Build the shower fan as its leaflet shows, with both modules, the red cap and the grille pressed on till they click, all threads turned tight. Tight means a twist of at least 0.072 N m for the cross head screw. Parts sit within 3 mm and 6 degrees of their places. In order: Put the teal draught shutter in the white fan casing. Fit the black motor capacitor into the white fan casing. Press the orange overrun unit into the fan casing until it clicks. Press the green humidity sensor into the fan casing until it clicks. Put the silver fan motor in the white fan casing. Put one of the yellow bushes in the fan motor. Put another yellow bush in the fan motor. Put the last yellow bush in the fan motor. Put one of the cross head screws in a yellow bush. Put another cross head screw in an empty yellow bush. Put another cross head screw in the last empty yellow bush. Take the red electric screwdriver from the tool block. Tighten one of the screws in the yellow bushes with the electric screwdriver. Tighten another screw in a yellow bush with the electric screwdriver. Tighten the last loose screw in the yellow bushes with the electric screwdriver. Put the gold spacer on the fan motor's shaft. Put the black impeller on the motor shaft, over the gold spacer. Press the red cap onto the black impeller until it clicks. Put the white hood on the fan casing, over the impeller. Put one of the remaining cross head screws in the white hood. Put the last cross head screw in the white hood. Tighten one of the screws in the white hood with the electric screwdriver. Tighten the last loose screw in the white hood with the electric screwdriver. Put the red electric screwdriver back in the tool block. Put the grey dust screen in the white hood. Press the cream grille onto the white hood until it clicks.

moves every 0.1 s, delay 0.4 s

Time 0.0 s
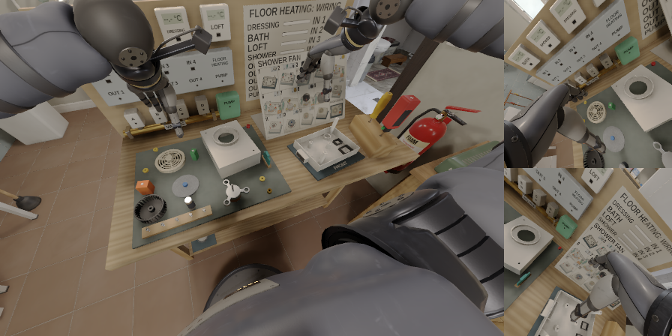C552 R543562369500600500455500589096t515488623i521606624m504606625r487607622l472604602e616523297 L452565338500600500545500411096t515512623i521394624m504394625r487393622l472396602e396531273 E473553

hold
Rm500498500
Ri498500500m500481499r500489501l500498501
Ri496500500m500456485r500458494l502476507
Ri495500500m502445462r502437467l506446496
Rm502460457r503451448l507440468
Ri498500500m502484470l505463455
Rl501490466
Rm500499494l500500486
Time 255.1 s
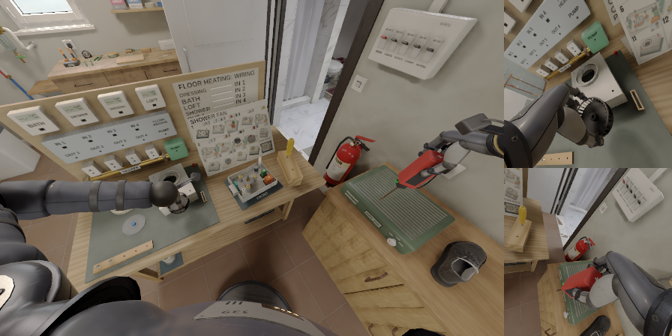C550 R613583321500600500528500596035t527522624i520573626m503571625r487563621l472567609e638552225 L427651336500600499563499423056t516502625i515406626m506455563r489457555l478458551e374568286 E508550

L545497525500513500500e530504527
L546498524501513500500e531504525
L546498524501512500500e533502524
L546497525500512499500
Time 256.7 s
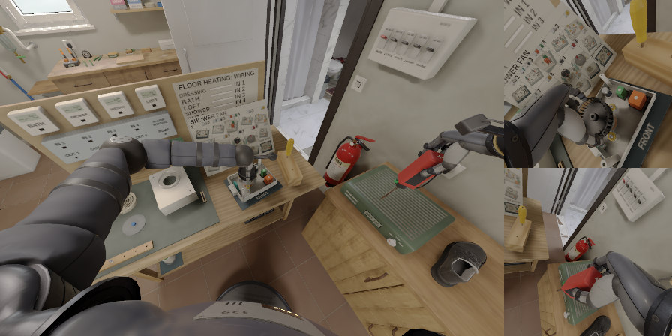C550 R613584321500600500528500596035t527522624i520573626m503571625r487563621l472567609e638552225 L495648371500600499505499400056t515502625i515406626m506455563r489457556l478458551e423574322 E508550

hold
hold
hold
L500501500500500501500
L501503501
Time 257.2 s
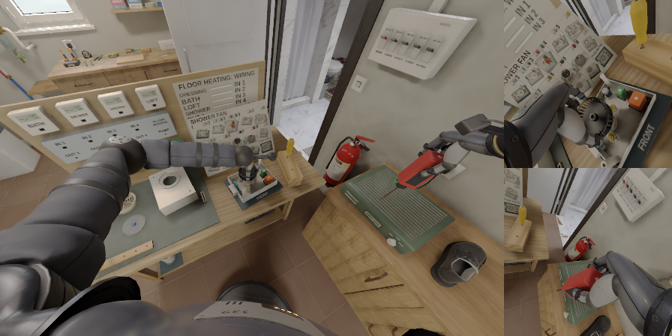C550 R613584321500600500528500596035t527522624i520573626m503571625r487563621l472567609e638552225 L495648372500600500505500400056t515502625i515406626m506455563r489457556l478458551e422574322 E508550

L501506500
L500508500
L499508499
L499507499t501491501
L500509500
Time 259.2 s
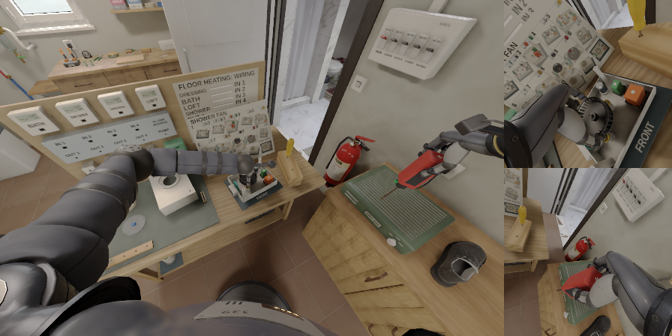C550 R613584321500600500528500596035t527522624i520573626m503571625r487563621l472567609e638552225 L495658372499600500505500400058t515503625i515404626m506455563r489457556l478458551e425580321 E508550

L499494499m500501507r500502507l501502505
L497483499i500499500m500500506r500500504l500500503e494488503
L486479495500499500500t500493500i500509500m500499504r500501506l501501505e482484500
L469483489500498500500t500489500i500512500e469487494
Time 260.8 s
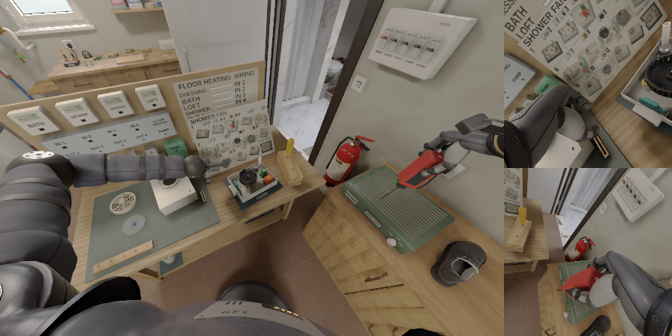C550 R613583321500600500528500596035t527522624i520573626m503571625r487563621l472567609e638552225 L449653367500600500518500402022t515480625i515430626m506457574r490460566l479461560e390570305 E508550

L476514544500496500500t500499500e523507518
L481516544501497501500r499500500e529512520
L486516537501497501500e531514519
L490512528
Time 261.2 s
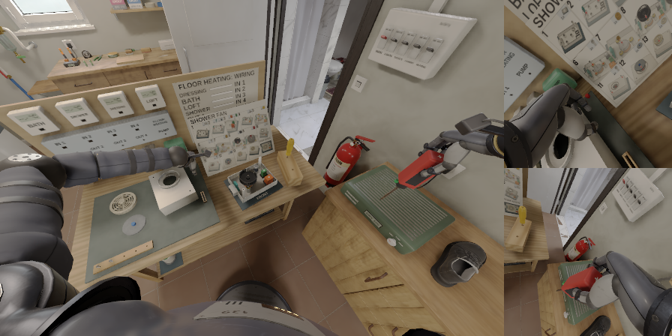C550 R613584321500600500528500596035t527522624i520573626m503571625r487563621l472567609e638552225 L430656381500600499525499403015t515475625i515434625m506457574r490460566l479461560e388570303 E508550

L494507517501499500500
hold
hold
L500500499
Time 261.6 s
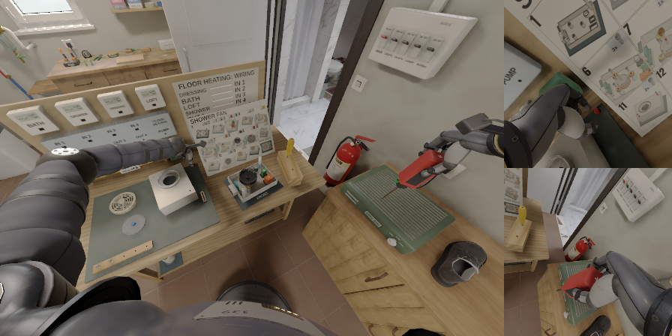C550 R613583321500600500528500596035t527522624i520573626m503571625r487563621l472567609e638552225 L421662399500600499530499404015t515474625i515433625m506457574r490460566l479461560e400574311 E508550

hold
hold
L500500500
hold
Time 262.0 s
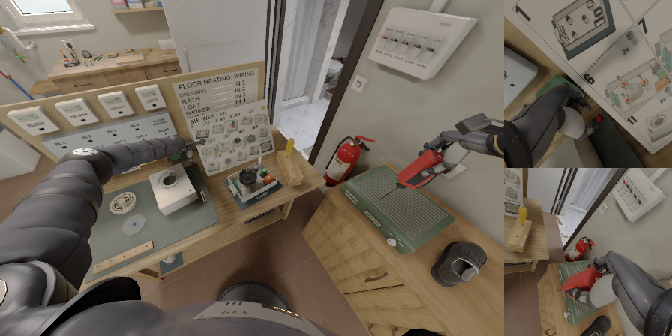C550 R613583321500600500528500596035t527522624i520573626m503571625r487563621l472567609e638552225 L420664403500600500530500405015t515474625i515433625m506457574r490460566l479461560e404577313 E508550

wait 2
L500508500
L500516500
L499518500
L499516500
L500512500
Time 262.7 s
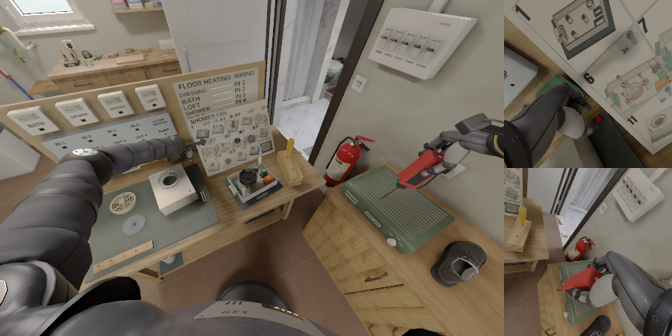C550 R613583321500600500528500596035t527522624i520573626m503571625r487563621l472567609e638552225 L420664403500600500530500405015t515474625i515433625m506457574r490460566l479461560e404577313 E508550

L499509499
hold
L500501500
hold
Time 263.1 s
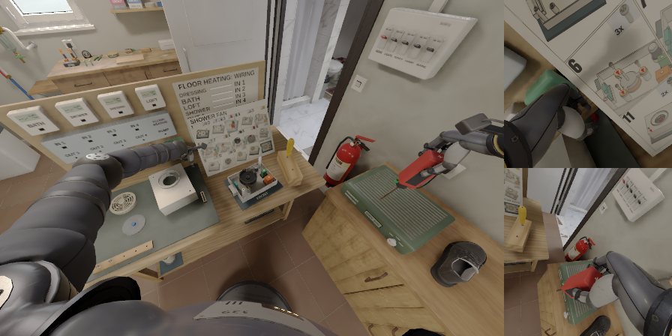C550 R613583321500600500528500596035t527522624i520573626m503571625r487563621l472567609e638552225 L420672403500600500530500405015t515474625i515433625m506457574r490460566l479461560e408581314 E508550

hold
Lt500495500i500504500
Li500505500
Lt500495500i500505500
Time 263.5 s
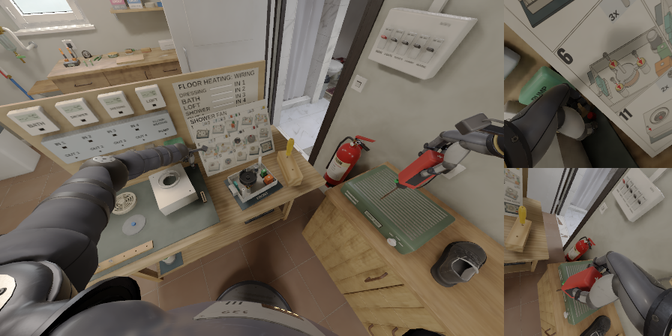C550 R613583321500600500528500596035t527522624i520573626m503571625r487563621l472567609e638552225 L420674403500600500530500405015t515474625i515433625m506457574r490460566l479461560e410583314 E508550

Lt500495500i500505500
Lt500495500i501505500
Lt500495500i501506500
Lt500497499i500504499
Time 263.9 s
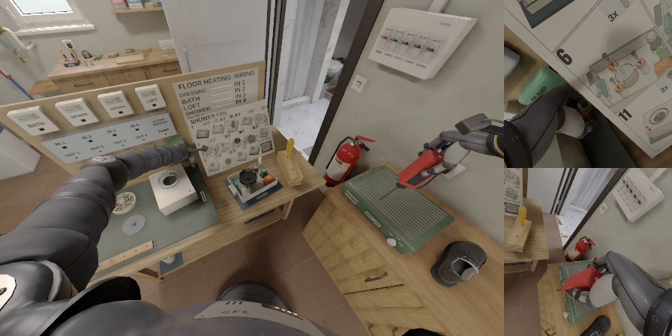C550 R613583321500600500528500596035t527522624i520573626m503571625r487563621l472567609e638552225 L420674403500600500530500405008t515470625i515436626m506457574r490460566l479461560e410583314 E508550

Lt500496498i500505498m500500497r500499498l500500498
Lr500500497
Li501503498m500500497l501500497
Lm500500497r500500497
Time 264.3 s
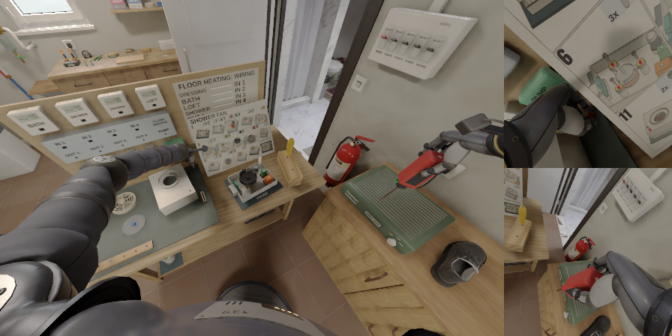C550 R613583321500600500528500596035t527522624i520573626m503571625r487563621l472567609e638552225 L420674403500600500530500405004t515467625i516440626m506457574r490460566l479461560e410583314 E508550

hold
Lm500500498r500499498l500499499
hold
L499497500
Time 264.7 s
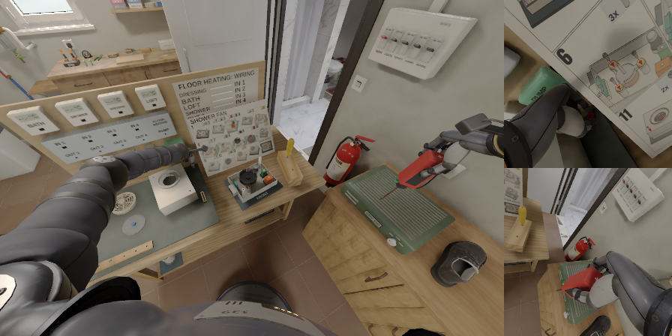C550 R613583321500600500528500596035t527522624i520573626m503571625r487563621l472567609e638552225 L420674403500600500530500405004t515467624i516440625m506456571r490460563l479461557e410583314 E508550

L500493499
L501485496
L504479491500501500500
L509481478500505500500e472480490
L516487465500509499500
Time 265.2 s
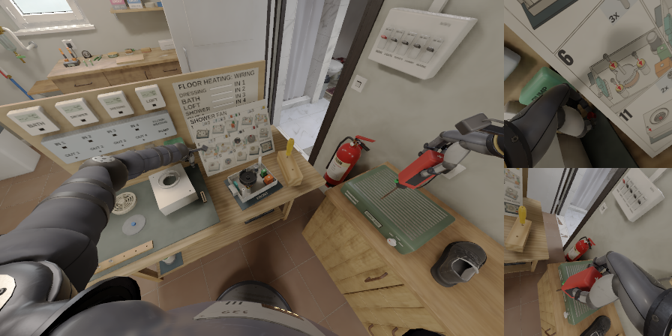C550 R613584321500600500528500596035t527522624i520573626m503571625r487563621l472567609e638552225 L419673403500600500530500405004t515467624i516440625m506456569r490459561l479460555e409583314 E508550

L521491455499511499500t502496499l500500499
L525491452499512500500
L529491454500512500500
L534491457500513500500e485493488
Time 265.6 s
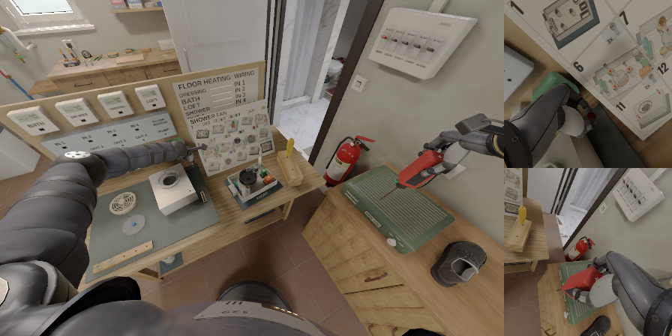C550 R613584321500600500528500596035t527522624i520573626m503571625r487563621l472567609e638552225 L423666397499600500526500403004t515467624i516440625m506456568r490459561l479460555e401577311 E508550

L539491462499514500500e493492496
L544490468499514499500
L548490476499515499500
L551489484499515500500
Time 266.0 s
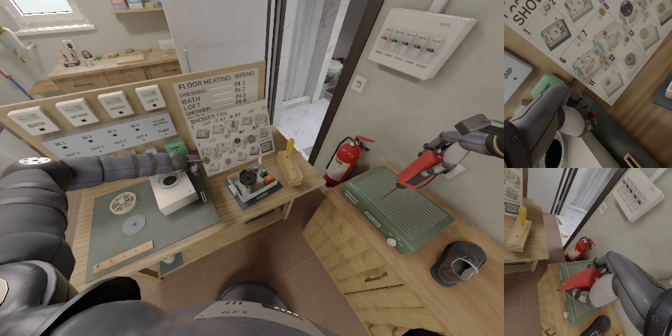C550 R613584321500600500528500596035t527522624i520573626m503571625r487563621l472567609e638552225 L434662377499600501509501400004t516467624i516440625m506456568r490459561l478460555e389573303 E508550

L553489493499514500500
L554489500499513500500e527498523
L553490507500513500500e532496525
L552490512500513500500e535497524
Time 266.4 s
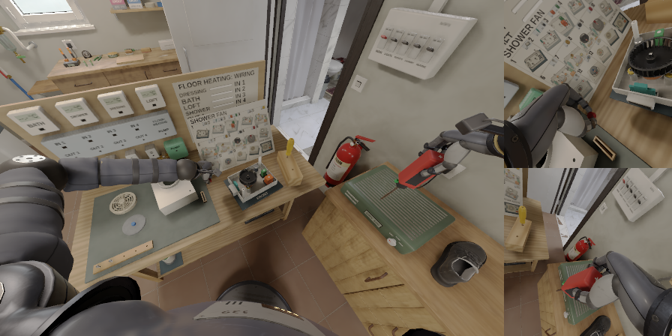C550 R613583321500600500528500596035t527522624i520573626m503571625r487563621l472567609e638552225 L453657365500600500487500401004t516467624i516440625m506456568r490459561l478460555e388571303 E508550

L549491515500512499500e536497522
L545492515500510499500e535497519
L533496512500507500500e527497513
L521499508500504500500
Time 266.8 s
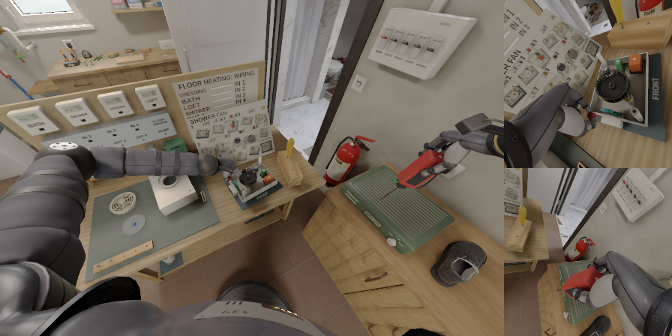C550 R613583321500600500528500596035t527522624i520573626m503571625r487563621l472567609e638552225 L476653366499600500467500405004t516467624i516440625m506456568r490459561l478460555e399571312 E508550

L509500504
L502500501501501499500
hold
L499500499
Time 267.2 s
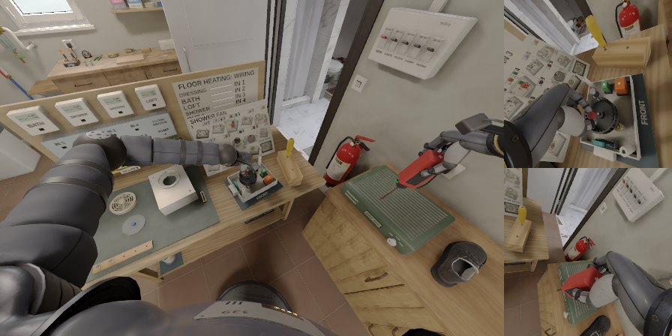C550 R613583321500600500528500596035t527522624i520573626m503571625r487563621l472567609e638552225 L493650371499600499455499411004t516467624i516440625m506456568r490459561l478460555e413569320 E508550

hold
Lt500495499i500503500
hold
hold
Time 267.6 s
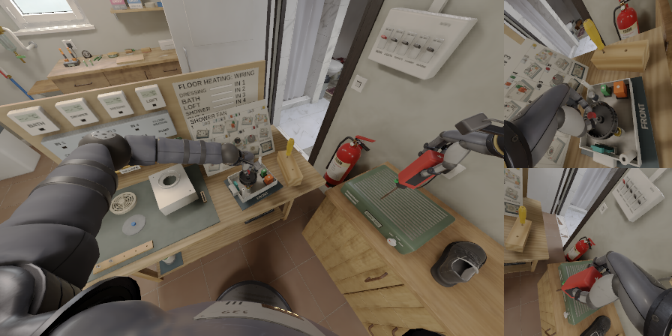C550 R613583321500600500528500596035t527522624i520573626m503571625r487563621l472567609e638552225 L495650372500600500454500411004t516467624i516440625m506456568r490459561l478460555e416570321 E508550

hold
L499500499500500502500t499497499i500505498
L500500498501500504500
L501500498502500504500
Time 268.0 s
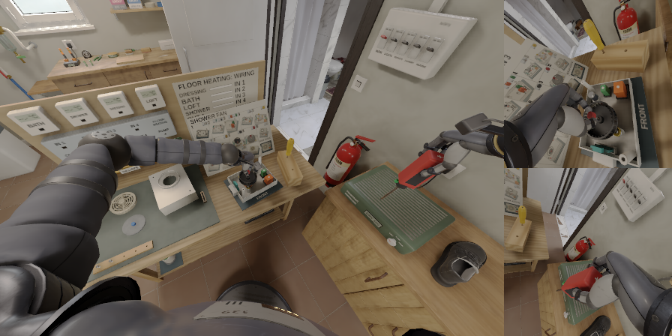C550 R613584321500600500528500596035t527522624i520573626m503571625r487563621l472567609e638552225 L495650372500600500454500411004t516466624i516439626m506456568r490459561l478460555e416570321 E508550

L501500498501500504500
L500504498
L499508499
L499509500
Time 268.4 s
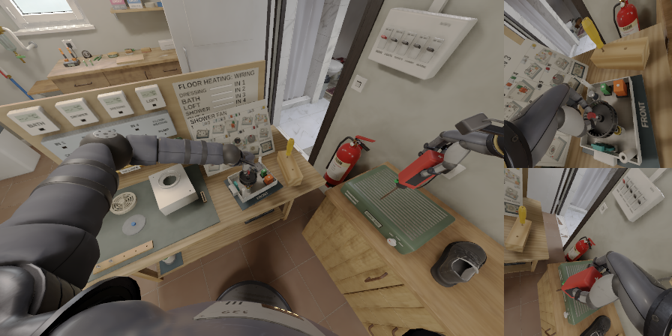C550 R613583321500600500528500596035t527522624i520573626m503571625r487563621l472567609e638552225 L495651371497600501454499411004t515467624i516440625m506456568r490459561l478460555e416569321 E508550

L500507500
L500506500
L500505500t501495499i500503500
hold
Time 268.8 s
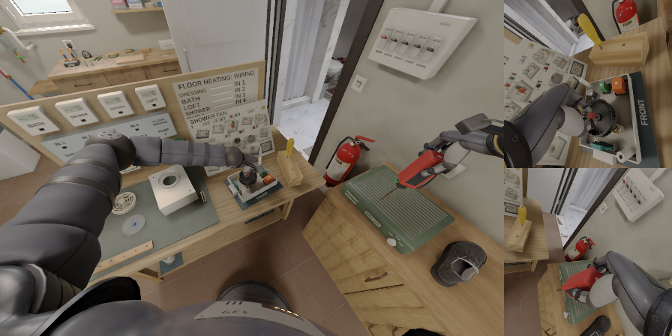C550 R613583321500600500528500596035t527522624i520573626m503571625r487563621l472567609e638552225 L495653371494600501454498411004t515467624i516440625m506456568r490459561l478460555e418570321 E508550

L499502499
Lt501497499i501505498
hold
Lt501498499i501504499
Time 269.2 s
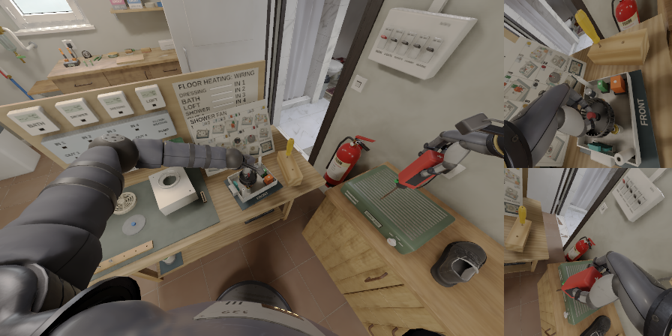C550 R613583321500600500528500596035t527522624i520573626m503571625r487563621l472567609e638552225 L495655371494600501454498411004t515466624i515439626m506456568r490459561l478460555e419572321 E508550

Lt500499500i500501500
Lt499500500i500499500
Lt499502500i499497500
Lt500503500i499496500
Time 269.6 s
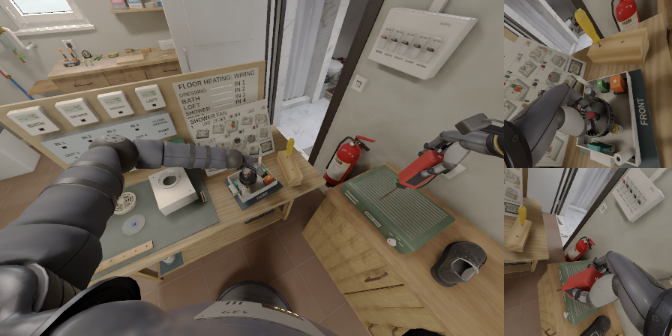C550 R613583321500600500528500596035t527522624i520573626m503571625r487563621l472567609e638552225 L495656371494600501454498411004t516466624i516439625m506456568r490459561l478460555e419572321 E508550

Lt500504500i499496500
Lm500500502r500500502l500500502
Lt500502500i500499500l501501502
L500499500m500500502r500500502l501501503
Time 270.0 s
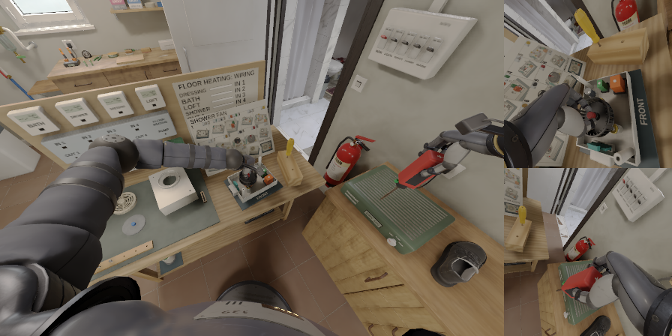C550 R613583321500600500528500596035t527522624i520573626m503571625r487563621l472567609e638552225 L495656371494600501454498411006t515468624i515437626m506456568r490459561l478460555e419572321 E508550

L500495500t500501500m500500502r500500502l501501503
L500492500m500500502r500500502l500500502
L500492501m500500502r500500502
L499494502i500501500m500500502r500500502l500500501
L499496502m500500502
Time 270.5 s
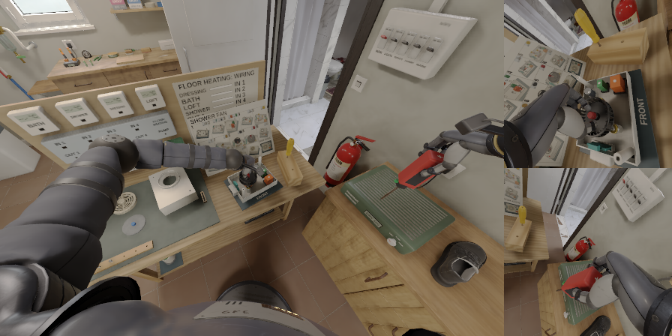C550 R613583321500600500528500596035t527522624i520573626m503571625r487563621l472567609e638552225 L495656371494600501454498411011t515471624i515434626m507456570r490459563l479461557e419572321 E508550

hold
hold
Lt500497500i500505500
L500500499t500496500i500506500
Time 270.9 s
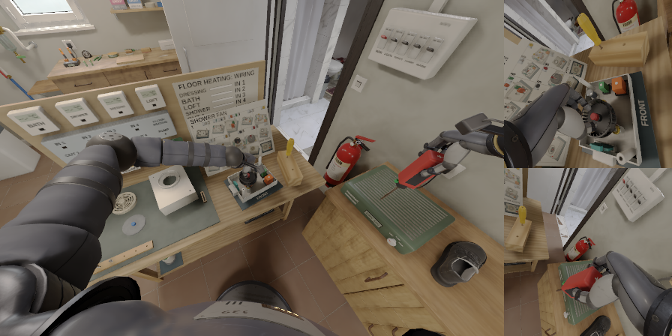C550 R613583321500600500528500596035t527522624i520573626m503571625r487563621l472567609e638552225 L495653372494600501454498411012t515472624i515434626m507457573r490459565l478461559e418571321 E508550

Lt500496500i501507499
Lt500496500i501507499
Lt500497500i501505500
Lt500496500i500504500
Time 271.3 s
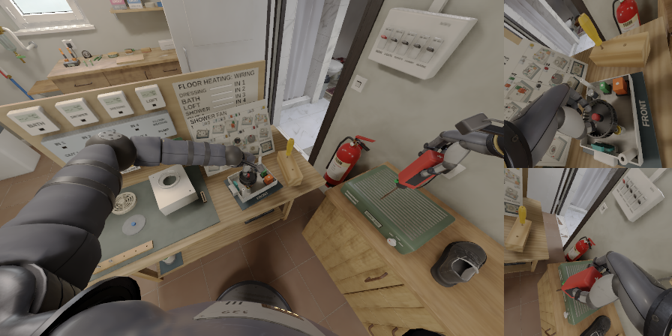C550 R613583321500600500528500596035t527522624i520573626m503571625r487563621l472567609e638552225 L495652372494600501454498411009t515470624i515437626m507457574r490459566l479461560e418571321 E508550

Lt500496500i500504500
Lt500496500i501505500
Lt500496500
Lt500496500
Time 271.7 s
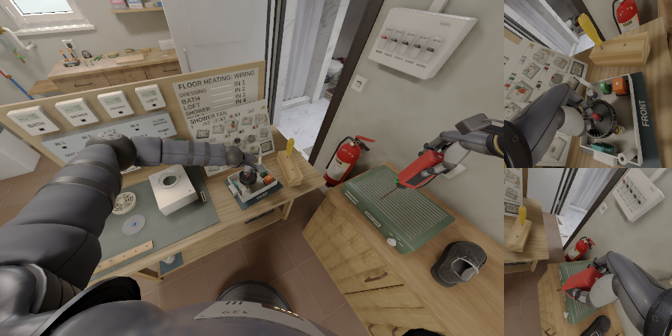C550 R613583321500600500528500596035t527522624i520573626m503571625r487563621l472567609e638552225 L495652372494600501454498411000t515466624i516444625m507457574r490459566l479461560e418571321 E508550

Lt500496500
L499504500t500497499i500504499
L499508500t500495498i500506498m500500498r500500498l500500498
L500510500m500500497r500500497l501500497
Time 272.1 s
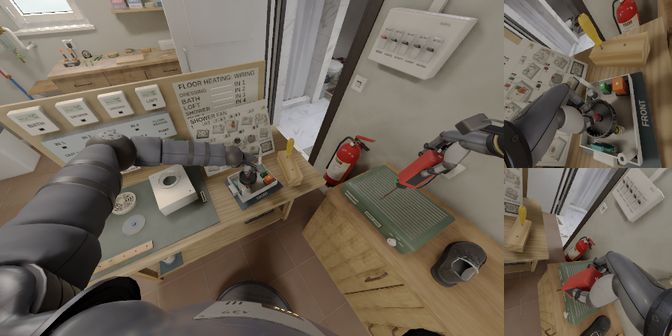C550 R613583321500600500528500596035t527522624i520573626m503571625r487563621l472567609e638552225 L495652372494600501454498411000t515461624i517448626m507457574r490459566l479461560e418571321 E508550

L500512499t501491497i502509497m500500497r500500497e504505500
Lt502487496i503514495m500500497r500500497l501499498e503503500
Lt501492498i501508497r500499498
L500508498t501492498i500509497l500499499
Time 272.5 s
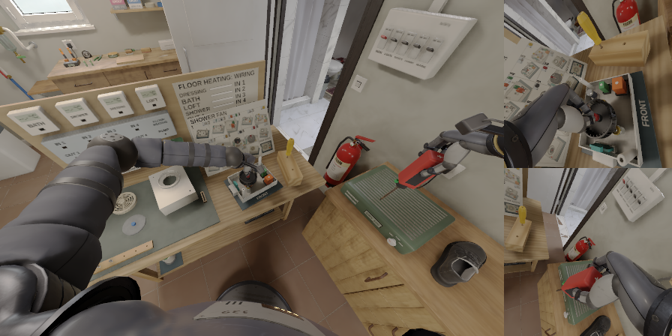C550 R613583321500600500528500596035t527522624i520573626m503571625r487563621l472567609e638552225 L495654372494600502454499411000t515461624i517449625m507457573r490459565l478461559e418572321 E508550

L500505498t500490497i499510496
R500499501 L499500499t502491497i501509496
L498496499t502492497i501507497
L499496499t502495499i500501500m500500501r500501501l500501501
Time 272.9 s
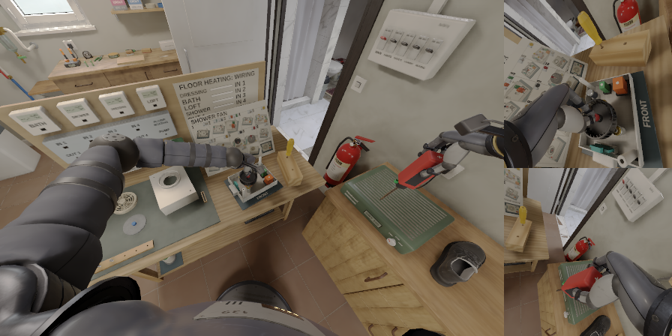C550 R613584321500600500528500596035t527522624i520573626m503571625r487563621l472567609e638552226 L496654373494600502454499411000t514461624i518450625m507456569r490459562l479460556e419572322 E508550

Lt501493499i500502500m500500502r500501502l500501502
L500499499t501492498i500503499
R500499500 Lt502486495i502512495
Lm500500499r500499499l500500499
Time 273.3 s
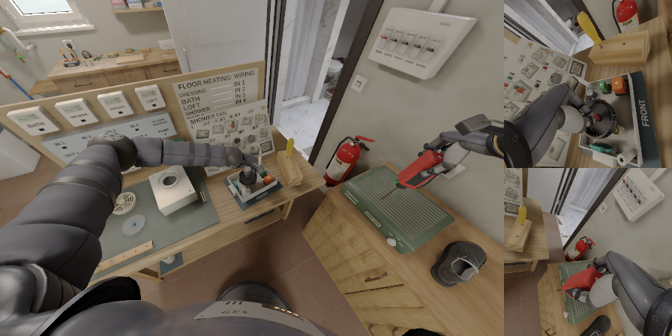C550 R613584321500600500528500596035t527522624i520573626m503571625r487563621l472567609e638552225 L495653372494600501454498411000t514462625i517452624m507457569r490459562l479460556e418571321 E508550

Lt502493497i501506497m499500500r500499500l501500500
Lt501505499i499494500m500500502r500500502l500500501
Lt501512500i498486500m500500504r500501503
Lt501512501i498486501m500500502r500500502l500500502
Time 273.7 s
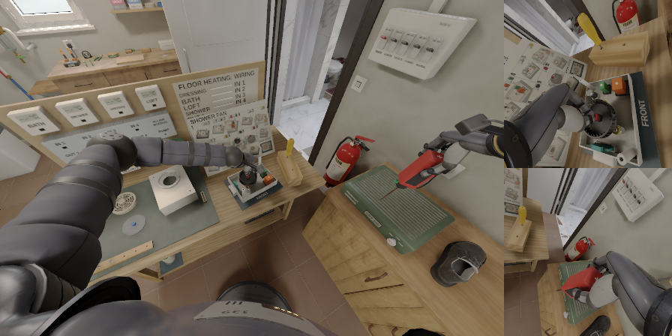C550 R613584321500600500528500596035t527522624i520573626m503571625r487563621l472567609e638552225 L495653372494600501454498411000t514459624i517450625m507457571r490460563l479461557e418571321 E508550

Li499490500m500500501r500500501
hold
hold
Lt500501500
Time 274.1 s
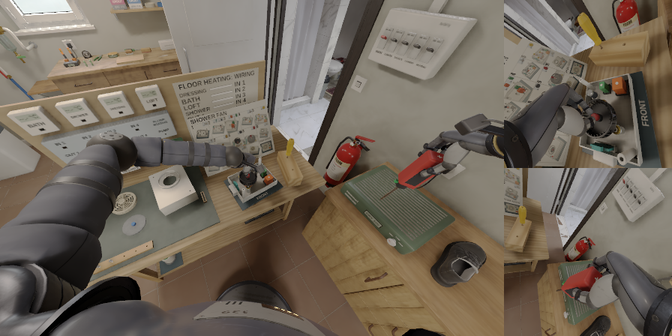C550 R613584321500600500528500596035t527522624i520573626m503571625r487563621l472567609e638552225 L495653372494600501454498411003t515466624i516441625m506457574r490460565l478461558e418571321 E508550

L499503499
L499506499
L500508499
L500507500
L500504500
